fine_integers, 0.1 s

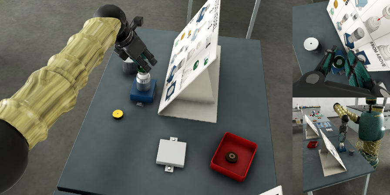R 858 195 139, 46 24 -85, 47 -88 0, 33. Base. Camera 692 -586 794, 15 68 -72, 98 -22 0
85816,19466,13943,-28218,-7013,-7978,3341,0,0,0

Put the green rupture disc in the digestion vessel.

85837,19449,13619,-28221,-7007,-7974,2286,13,1,-1
